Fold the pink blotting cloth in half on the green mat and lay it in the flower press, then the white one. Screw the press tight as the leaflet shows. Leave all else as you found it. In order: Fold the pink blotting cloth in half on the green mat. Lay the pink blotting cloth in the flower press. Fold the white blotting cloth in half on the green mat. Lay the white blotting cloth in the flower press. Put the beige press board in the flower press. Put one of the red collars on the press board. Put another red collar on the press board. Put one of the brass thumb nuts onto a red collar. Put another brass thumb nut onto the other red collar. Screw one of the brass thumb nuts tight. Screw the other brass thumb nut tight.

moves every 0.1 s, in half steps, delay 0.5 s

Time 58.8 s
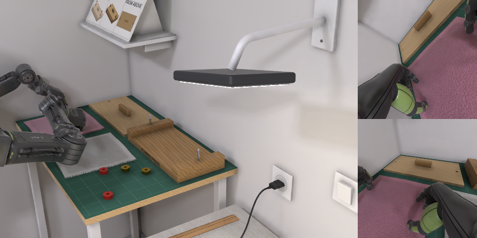C523 R391694679469582548584500554031t515515625i515578626m506544574r490541566l478540560e416659571 L366694717490598515416500445031t515485625i515422625m506457574r490460566l478461560e286666662

Rt500502500i500499500 L500504497t500498500i500501500
R499500498t500508499i500493499m500500499r500500499l501500499e501488504 L500502497t501492499i501507499m500500499r500500499l501500499
Rt501516498i501485498m500500497r500500497l501500498e504482505 Lt501485498i501514498m500500497r500500497l501500497
R500500497t501522495i502478495l501500497 Lt502477495i503521496
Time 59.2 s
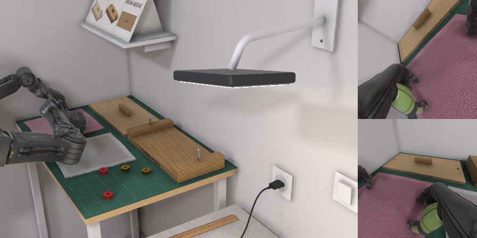C523 R391696678469582548584500554031t515515625i515579626m506544574r490541566l478540560e416659571 L366695717491598515416501445031t515485625i515422625m506457574r490460566l478461560e286666661

R500500497t501520495i502480495m500500497r500500497 Lt502479495i503521495m500500497r500500497l501500497
Rt500510498i501490498m500500497r500500497l501500498 Lt501487497i501513497m500500497r500500497l501500497
Rt499500501i499500501m500500497r500500497l500500498 Lt500498500i500503500m500500497r500500497
Rt499496502i499504502m500500497r500500497l500500498 Lt500503502i499497502m500500497r500500497l500500498
Rt499495502i499504502r500500499e501492504 L499498498t500504502i499496502r500500499
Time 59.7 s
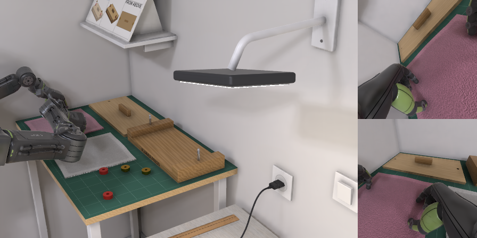C523 R391696679469582548584500554017t516525624i516570625m506544572r490541565l479540558e417657571 L367695717491598515416501445020t515478624i515428624m506457573r490460564l479461558e286666661

Rt499492502i499507502m500500502r500500502l500500501 Lt500507502i499493502m500500502r500500502l500500501
Rt499489502i499509502r500500504e501488507 Lt499511502i498489502m500500502r500499504l500501503
Rt499490502i499509502 Lt499511502i498488502m500500502r500500503l500500505
Rt499491501i499508501m500500502r500501503l500500502 Lt499511502i498488503m500500502r500500502l500500503
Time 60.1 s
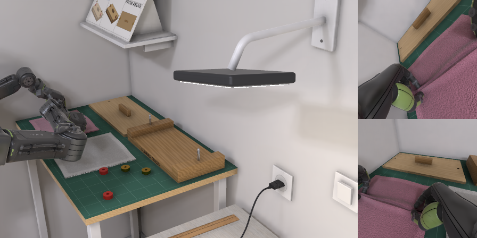C523 R391696679469582548584501554000t517537621i517558622m506544569r490540561l479540555e417657571 L367695716491598515416500445000t516464621i517442622m506456569r490460561l479461555e286666661

Rt499493501i499507501m500500502r500500502 Lt500509501i499489502m500500502r500500502
Rm500500502l500500502 Lt500508501i499490502m500500502l500500501
Rt499496500i499505500m500500502l500500502 Lt500506501i499490502m500500502
Rm500500502 Li499490501m500500502r500500501
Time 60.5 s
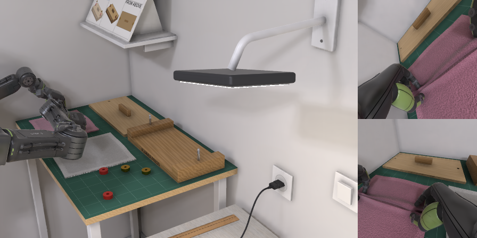C523 R391696679469582548584500554012t516528624i516566625m506544570r490540563l479540556e418655571 L366695716491598515416500445008t515470623i516437623m507457570r490460563l479461557e286666661

Ri499504500m500500502 Lm500500502
Rt500505500i500497500 Lt500495500i500502500
Rt501514498i501488498m500500498r500500498l501500499 Lt501486497i501512497m500500499r499499498l500500498
R500500497t502522495i503481495m500500497r500500497l501500497 Lt502478495i503520495m500500497r500500497l501500497
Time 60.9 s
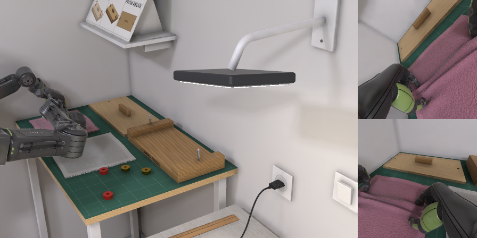C523 R391696679469582548584500554020t515521625i515571625m506543572r490540565l478540558e418655571 L366695716491598515416500445019t515478624i515432625m507457572r491460565l479461559e286666661

Rt502522494i503479494m500500497 Lt502478494i503521494
Rt501514496i502487496m500500497r500500497 Lt501487497i502513497m500500497r500500497l501499497
Rt500504499i500496500m500500497r500500497l500500498 Lt500496499i500504499m500500497r500500497
Rt499501500i499500501m500500497l500500498 Lt500499500i500501500m500500497l500500498
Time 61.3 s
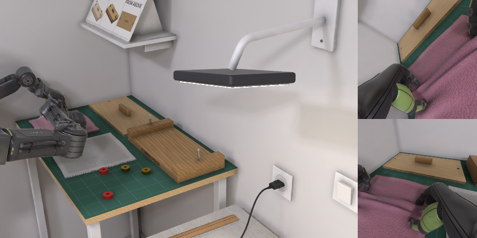C523 R391696679469582548584500554022t515521624i515572625m506543574r490540566l478540559e418655571 L366695716491598515416500445022t515480625i515429625m507457574r491460566l479461560e286666661

Rt500503500i500497500m500500497r500500497l500501498 Lt500500501i500500501m500500497r500500497l500500498
Rt500502500i500498500m500500497l500501498 Lt500502501i500499501m500500497l500500498
Rt500507498i500493498m500500497r500501498l500501498 Lt500496499i500504499r500499498
Rt500508498i500491498m500500497r499501498l500501498 Lt501491497i501509497m500499498l500499499
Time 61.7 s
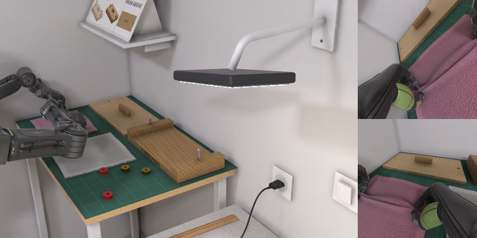C523 R391696679469582548584501554000t516537622i517557622m506543570r490540563l479540556e418655571 L366695717491598515416500445000t516464622i517444622m507457571r490460563l479461556e286666661

Rt501514495i502486495m500501498l500501498 Lt501485495i502514495m500499498r499499499l500499499
R500500497t502515495i503485494r499501498 L499502498t502485495i503514495r499499499l500499499
Rt502516494i503484493m500501499 Lt502484495i503514495m500499498r500499498l500499499
R500500497t501516494r500501499 Li502515494l500499499
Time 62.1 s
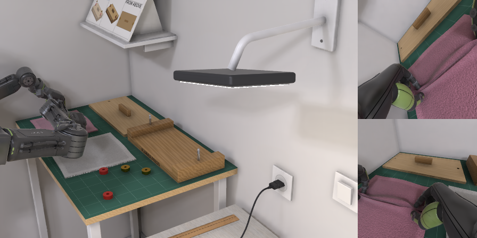C523 R391696679469582548584500554000t516537622i517558624m506543567r491540559l479540554e418655571 L366695717491598515416500445000t516465623i517443623m507457567r490460559l479460554e286666661

Rt501516494r500502499 Lt501484494i502516494r500499499l500499499
Lt501483494r499499499
hold
Li502517493
Lt500482493
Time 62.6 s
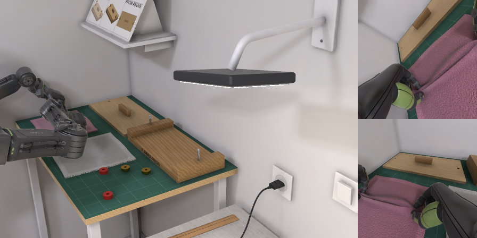C523 R391696679469582548584500554000t516538623i517557624m507545563r490541556l478542551e418655571 L366695717491598515417500445000t516463623i518444624m507455564r490458557l478459552e286666661

Lt500482493r500499500
hold
R500500497
R503490500502500499500 L505494493
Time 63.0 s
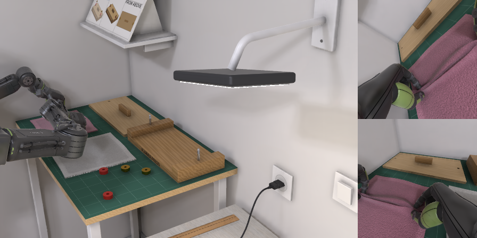C523 R391696679469582548584501554000t516538623i517557624m507545563r490543556l478542551e418655571 L366695717491598515417501445000t517463623i519445624m507455563r489458556l478458551e286666662

R508470504502500496500 L509476498499502498500t499481493
R516444507503500495500e508466509 L517448505502502496500
R522422511505500493500t502516494e513438513 L523422512505500493500
R532412518507500492500e511432514 L534410519507500489500i498517492
R544414526508500488500e503444513 L545412527508500488500
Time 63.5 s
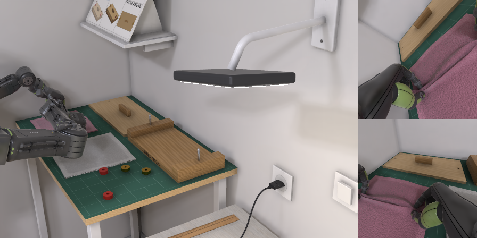C523 R391696679469582548584500554000t516538623i517557624m507545563r490543556l478542551e418655571 L366694717491598515417501445000t519464624i521446624m507455563r490457556l478458551e286666662

R559424535510500487500e497456513 L559424535510500487500
R568432543510500487500 L568432543510500487500i494515493
R567446541509500485500 L567446541510500487500
R555458533509500485500 L556458534510500487500i495516493
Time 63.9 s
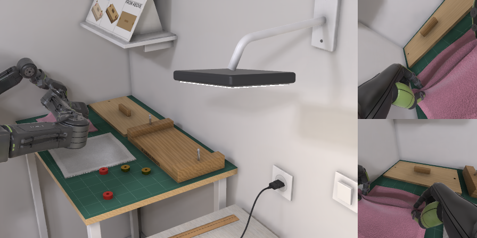C523 R395684681472582550584495554000t515538623i516557624m507545563r490543556l478542551e420648573 L371683719494598517416504445000t519464624i522446625m507455563r490457556l478458551e290663664

R524484511508500491500i503483493 L523484512507500489500i501518492
R481520482503500497500 L477520485t504481493
R453550464498502501500 L447548466501500502500
R446556462498502504500t501516494e505532491 L443556461498500504500
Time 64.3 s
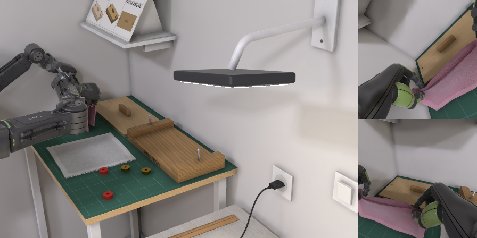C523 R409669690480581555583484553000t516539623i516557624m507545563r490543556l478542551e420638575 L384668728504597523417516446000t516463623i522446624m507455563r490457556l478458551e303657667

R450558463495500507500 L448558465495500507500
R458556467495500509500 L455558470495500509500
R461558467495500509500 L458558470493500511500
R460558470495500509500 L459556469493500511500
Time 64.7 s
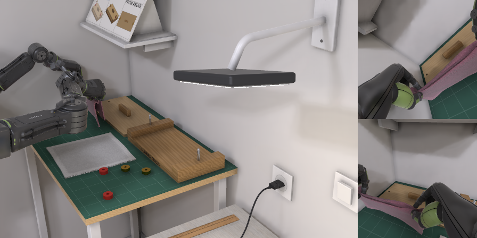C523 R409670690484580557582479553000t516539623i517557624m507545563r490543556l478542551e420639575 L384669728508596526418522447000t512463623i516445624m507455563r490457556l478458551e302659666

R463552473493500508500e492528496 L460552473495500509500
R470542478495500507500e493518498 L467544478495500507500
R479526484497500505500t500513495i501486494r500500501 L477526485t504484494i502515494m500500501
R487510487t499499499i499500499m500498503r500499502l501499503 L486510489t503499499i500500499m499500503r500500503l500501501
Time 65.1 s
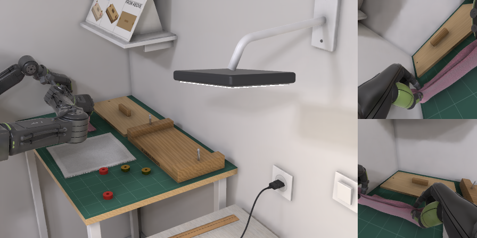C523 R399683684479581555583485553000t516539623i517557624m507545563r490543556l478542551e420646573 L374682722503597522417515446000t513463623i517446624m507455563r490457556l478458551e291664663

R492500491t499483501i498515501m500500506r500498505l501497505 L491500492500500503500t503516501i499482501m500503507r501504506l501502504
R495496491498500501500t500477501i499521501m500499507r500498508l500498504 L494496492498500504500t503521501i499478501m500503508r500502505l501502505
R494492492497498505500t500478501i499522501l500499503 L494494492497500505500t502521500i499475500m500501507
R492488493495498507500t500489500i500510500m500500506r500499505l500500502 L494488492495500507500t500511500i499488500r500500502
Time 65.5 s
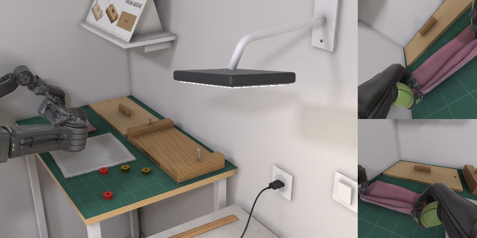C523 R392693680475582552584491553000t516539623i517557624m507545563r490543556l478542551e419651572 L367692717499598519417510446000t513463624i516446624m507455563r490457556l478458551e284667661

R492482493495500507500t500497500i500502500r500500502 L494482492496500508500t500503500i500496500m499499503r500500502l500500502
R492474493496500508500r500500502l500500502 L494474492495500509500i500501500r500500502
R495476494497500505500r500500501 L495476494m500500501r500500502l500500502
R499486496l501500502 L499486496i500501500r500500502
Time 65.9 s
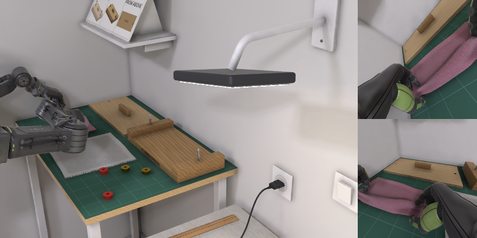C523 R391693678474582551584493554021t515522624i515573625m507544569r490541562l478539556e419652572 L366692716497598518416507446020t515479625i515428625m507458571r490460561l479460555e283667660

Ll500500501
Lr500500501
hold
Ll501501501
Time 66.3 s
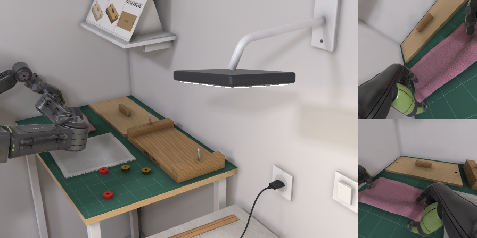C523 R389689677470582549584499554031t515515624i515578625m507544574r490540566l478539558e420650572 L364688715491599515416501445031t515485624i515421625m506457574r490459564l478460558e284664662

hold
L500498497
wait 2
R500512497 L500512497
R500526497 L500526497
R499532496 L500532497
R500526497501500502500 L499526498
R500516497 L500514497
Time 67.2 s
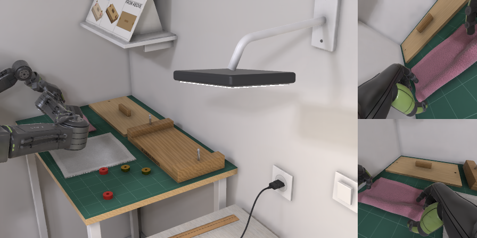C523 R389689677469582548584500554030t515515624i515578625m507544574r490540566l479539559e420649572 L364688715491599514416500445030t515485625i515422625m506457574r490459566l479461560e284664662

L499504496
hold
hold
Rt500506500i500494500m500500499r500500499 Lt500494499i501506500m500500499l500500499
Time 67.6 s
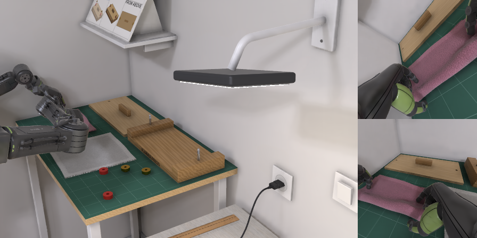C523 R389693677469582548584500554030t515515624i515578625m507544574r490540566l479539559e419652572 L364693715491599514416500445030t515485625i515422625m506457574r490459566l479461560e284666661

Rt500503500i499497500m499500500 Lt499497500i500503500m500499500l500499500
Rt500507499i500493499m500500499l500500499 Lt500492499i501508499m500500499l500500499
Rt500502500i499496500m500500501l500500501 L497504497t499498500i500504500m500500501l500500501
Rt500505499i500493499m500500499l500500499 Lt500497500i501504500m500501500l500501500
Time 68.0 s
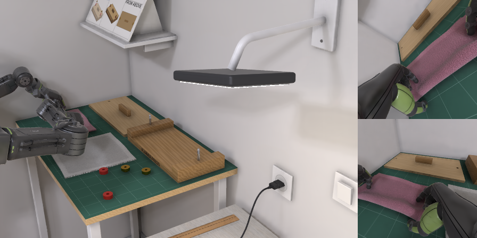C523 R389695677469582548584500554030t515515624i516578625m507544574r490540566l479539559e419653571 L364694715492599515416501445030t515485625i515422625m506457574r490459566l479461560e284666661

Rt501512498i501485497m500500497r500500497l500500498 Lt501491499i502512499m500500498r500500498l500500498
Rt501520496i502478495l501500497 Lt500499500i500503500m500499500r500500501l501500500
R497500497m500500497r500500497 Lt500492499i501511499m500500499r500500499l500499499
Rt500508499i500491499m500500497r500500497l501501498 Lt499506501i500502500m500500502r500500501l500500501
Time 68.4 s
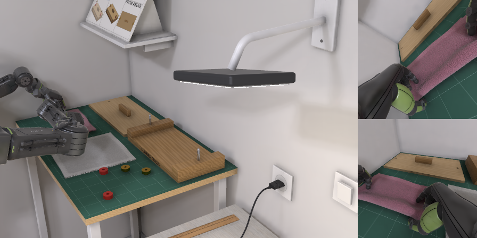C523 R389695677469582548584500554023t515521624i516575625m506544574r490540566l479539559e419653571 L365694715492599515416501445023t515478624i515424625m506456574r490459566l479461559e284666661

Rt500502500i500499500l500500498 Lt500503500i500501500l500500501
Rt500498501i500503501m500500499r500500499l500500499 Lt500495499i501509499m500499500l501500500
Rt499492502i499508502m500500502r500500502l500500502 Lt501484497i502517497m500500497r500500497l501500498
Rt499488503i498512503m500501504r500500504l500500503 Lt502479495i503523495
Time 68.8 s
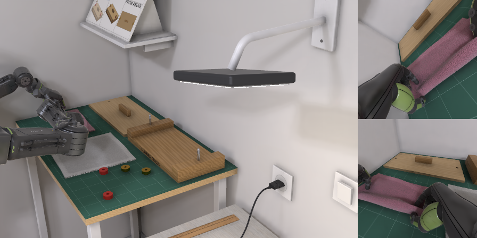C523 R389696677469582548584500554000t516537621i517557622m506544571r490540563l479539557e419653571 L365694715492599515416502446018t515474624i515426625m506456573r490460565l479461559e284666661

Rt499489502i498512503r500501503l500500503 Lt500500501i501505499m500500501r500500501l500500501
Ri498511502m500500502r500500502 Lt500497500i501507499m500500499r500500499l500500499
Ri498509501m500500502r500500502l500500502 Lm500500497r500500497l500500498
Ri498508501 Lt500498499i500502500m500500497r500500497
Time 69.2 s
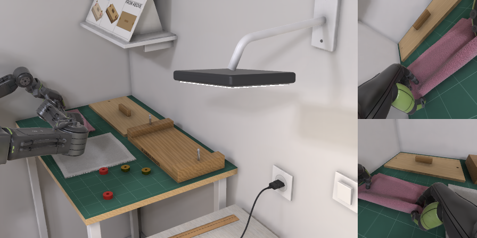C523 R389696677469582548584500554000t516536622i517558622m506544569r490540561l479539555e419653571 L365694715492599515416502446017t515473623i515426625m506456574r490460566l479461559e284666661

Rt500503500i499504501m500499502 Lt500501500i500501500m500500498r500500498
Rt501510498i501494499m500499500r500500499l500500499 Lt500503501i500499501m500500501r500500501l501500500
Rt502517496i502487497m500500497r500500497l500500497 Lt499507502i499497501m500500502r500500502l500500502
Rt502521494i503481494m500500497l501500497 Lt499509502i499495502m500499503
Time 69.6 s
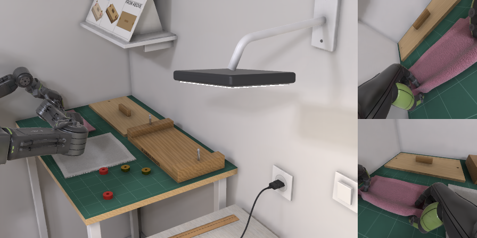C523 R388695677469582548584500554017t515524624i515568625m506544573r490540565l479539559e419653572 L364694715492599515416501445001t516463622i516438624m506457571r490460563l479461557e284666661

Rt501513496i502486496m500500497r500500497 Lt500508501i499494501m500500502r500500502
Rt500504499i500496499m500500497r500500497l501501498 Li499493502m500500502r500500502l500500502
Rt500504499i500496499m500500497l501500498 Lt500498500i499496501m500500503r500500503l500500502
Rt500507498i501494498m500500497r500500497l500500498 Lt500492499i500502500m500500501r500500501l500500501
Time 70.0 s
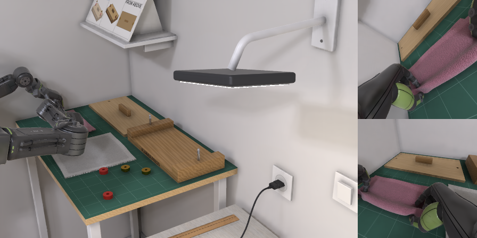C523 R389695677469582548584500554010t515529623i516567625m507543574r490540566l478539559e419653571 L364694715492599515416501445002t516464623i516438624m507457570r490460562l479461556e284666661

Rt500505499i501495499m500500497r500500497l500500498 Lt500499500i499497501m500500501r500500501l500500501
Rt500502500i500498500m500500497l500500498 Lt500493498i500505499m500500499r500500499l501500500
R499500498t500503500i500497500m500500497r500501498l500501498 Lt501488496i501511497m500500497r500500497l501500497
Rt500511497i501490497 Lt502481494i503517494
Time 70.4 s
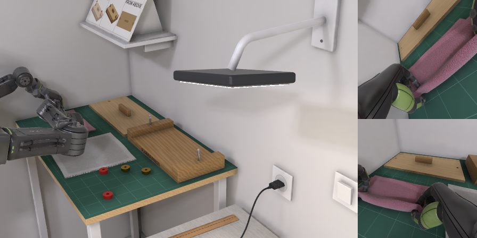C523 R389696677469582548584500554000t516539621i517557623m507544570r490540562l479540556e419653571 L364694715491599515416501445011t515473624i516437624m507456573r490460565l479461558e284666661

Ri501489496m500501498r499501499l500501499 Lm500500497r500500497
Rt501514495i502487495m500501498r499501499l500501499 Li503515495m500500497r500500497l501500498
Rt501515494i502486494 L497504497t501488495m500500497l501499498
Rt501515494i502485494r500501499l500501499 Li502516494m500500497r500500497l500499498
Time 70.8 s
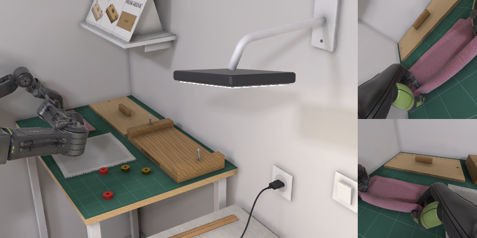C523 R389696677469582548584500554000t516538622i517557624m507544566r491540558l479540553e419653572 L365694715492599515416501446001t515464622i516440624m507456573r490460565l479461559e284666661

Rr500501499 Lt501487495m500500497r500500497l500500498
Rt501515494i503485494 Lm500500497l500500498
Rt501516494r500501499 Lt502486495i503516494m500500497r499499498l500499498
Lm500500497
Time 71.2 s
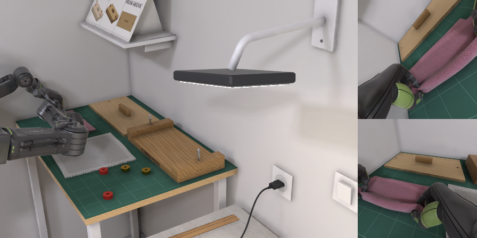C523 R389696677469582548584500554000t516539622i516556624m507545563r490541557l478541552e419654572 L365694715492599515416501445000t516460622i517442624m507456569r491460561l479461555e284666661

Ri502485494 Li503517494m500499498r500499499l500499499
Lr500499499l500499499
R502498499i502484494 L497504497t502486495i503517493
R506482501500500497500e502484506 L500490500t502485495i503517493r500499499
R511462504502500496500t501517494e505472509 L505470503502500499500r500499499
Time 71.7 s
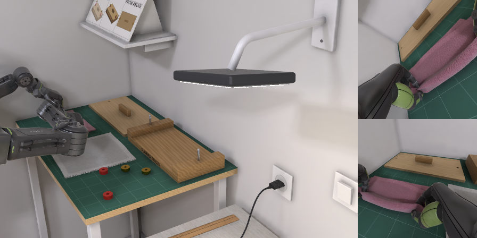C523 R389696677469582548584500554000t516539623i517556624m507545563r490542556l478542551e419654572 L365694715492599515416501445000t515460622i516442624m507456565r490460558l479460552e284666661

R516436507505500493500i503484493e508464507 L513440507503500495500i502518493
R519414510507500492500e508458507 L519416510505500491500t501485494r499499499
R520400509507500489500t501517493i503483493e508448509 L522402511507500489500t502484494
R519400508507500489500e508444507 L520402509508500491500
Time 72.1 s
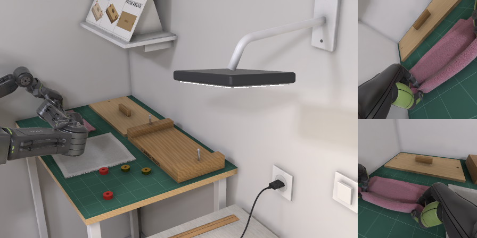C523 R389695677469582548584500554000t516539623i516556624m507545563r490543556l478542551e419654572 L365694715492599515416501445000t516461622i517442624m507455563r490459557l478458551e284666661

R516402507507500489500e506426508 L518402509507500489500i503519492r500499500
R513410507507500489500t501517493e502434506 L513410507507500489500
R509428505507500492500e500456503 L511428504507500492500
R506452501503500495500e498476501 L508450501505500493500
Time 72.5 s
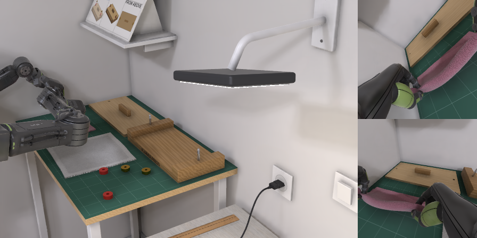C523 R393681680473582551584494554000t516540623i516556624m507545563r490543556l478542551e421646573 L368681718496598517416506445000t515460623i516443625m507455563r490458556l478458551e287663663

R504474499e497488503 L504476499
Re497494503
hold
hold
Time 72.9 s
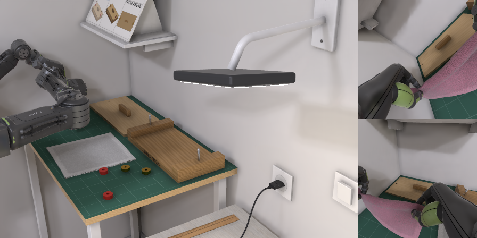C523 R397660683480581555583484553000t516540623i516557624m507545563r490543556l478542551e422630574 L372660721504597523417516446000t515460623i516443625m507455563r490457556l478458551e293656667

hold
L499496496 B503500495
B511498481
B522496463
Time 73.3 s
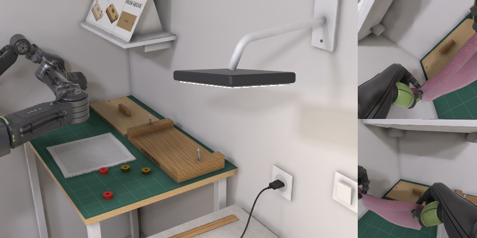C523 R397657683481581555583483553000t516540623i516557624m507545563r490543556l478542551e422629574 L373657721505597524418517446000t515460623i516443625m507455563r490457556l478458551e294655667

B529495450
B531494446
R504500499501498501500 B528495451
B520496466
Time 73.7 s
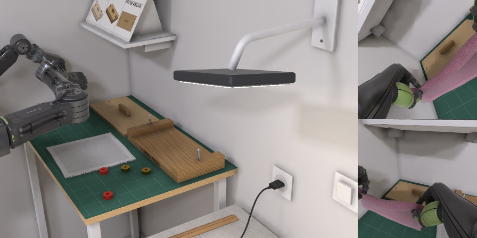C523 R401657682483581556584482551000t516540623i516557624m507545563r490543556l478542551e424628573 L377657720506597524417518448000t515460623i516443625m507455563r490457556l478458551e298655669

hold
hold
hold
hold
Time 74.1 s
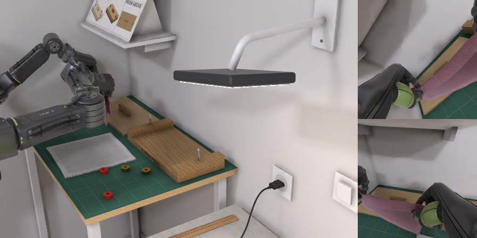C523 R430658678490581558590483539000t516540623i516557625m507545563r490543556l478542551e435629567 L411658719509597522410517460000t515460623i516443625m507455563r490457556l478458551e320655677

hold
hold
hold
hold
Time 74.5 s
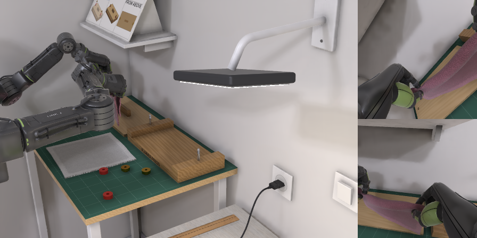C523 R435656674492581559591482537000t516540623i516557625m507545563r490543556l478542551e441628563 L418656716510597522409518463000t516460623i516443625m507455563r490457556l478458551e331655680

hold
hold
R500498497
hold
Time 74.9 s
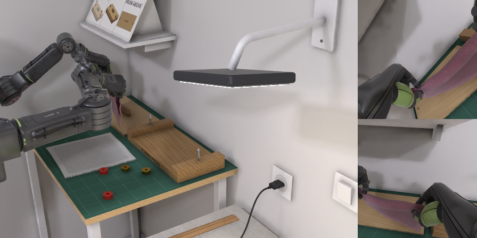C523 R438658675492581558592483536000t516540623i516557625m507545563r490543556l478542551e441629563 L421657717509597522409517463000t516460623i516443625m507455563r490457556l478458551e332655680

hold
hold
hold
R506496477 L504496477498500499500
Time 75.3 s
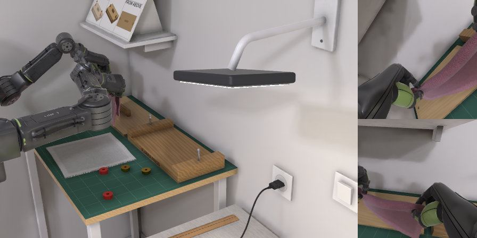C523 R437657675492581558592483536000t516540623i516557625m507545563r490543556l478542551e441629563 L420657717510597522409518463000t516460623i516443625m507455563r490457556l478458551e332655680

R514496455498502499500 L512496455497498495500
R526496428498504496500 L522494427496498492500
R532494412497504495500e544494435 L526492407495498491500
R536494400497504495500e544490422 L527494395492498491500
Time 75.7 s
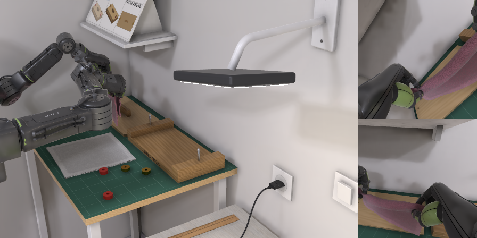C523 R437657675492581558592483536000t516540623i516557625m507545563r490543556l478542551e441629563 L420657717510597522409517463000t516460623i516443625m507455563r490457556l478458551e332655680

R537494396495504496500t502517493e539490418 L529494394491496490500
R537496396494504495500e535496414 L529496394491496490500
R539496397494504495500e529498412 L529496394492498488500
R539494397497504495500e524494406 L529494394493498489500
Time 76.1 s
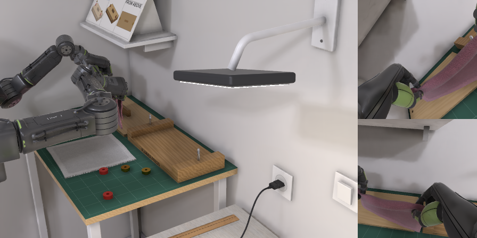C523 R441657664494581558592482535000t516540623i516557625m507545563r490543556l478542551e446629556 L423657706514597520410520462000t516460623i516443625m507455563r490457556l478458551e333657679

R537494396497506495500e517494408 L530494392492498491500
R537494396494506495500e511494405 L531492391492498488500
R537496396494504495500e505496400 L530494392492496488500
R540496398495504496500e499500395 L531496393491496490500
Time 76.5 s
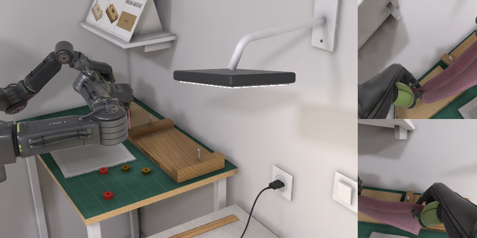C523 R449656642499583555592479533000t516541623i516557625m507545563r490543556l478542551e454627538 L430656683521597514413525458000t515460623i516443625m507455563r490457556l478458551e338662675

R547494403497504495500e491496399 L539492400492498488500
R564498423497504495500e487500419 L557498420492498488500
R582498449495504496500e488498443 L575500445495498488500
R596500488497504497500e496498483 L588500485499498489500
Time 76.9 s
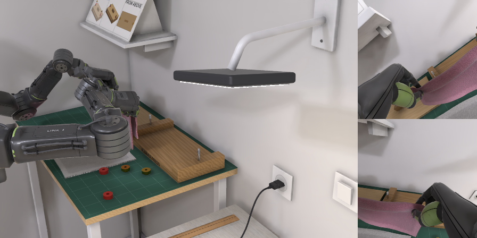C523 R458656620504585553593477530000t516541623i516557625m507545563r490543556l478542551e458626517 L437656660529595509416530455000t515460623i516443625m507455563r490457556l478458551e348667670

R597502524 L593504523503500490500
R594500547 L592502548505500491500
R588500557 L586504559504500493500
R586500559e509500567 L585502560504500493500
